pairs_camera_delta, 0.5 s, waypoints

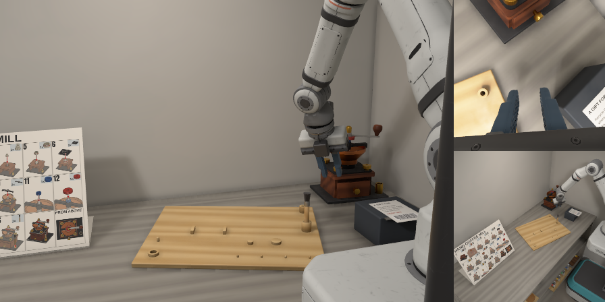R 268 52 1136, 32 81 49, 90 -9 -44, 26. Base. Camera 488, -3 -97 -26

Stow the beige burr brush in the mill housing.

position x=-73 y=+12 z=-75 rotation rx=+10.4 ry=+19.5 rz=+10.4 | base forward=+0 left=+0 turn_left=+0.0
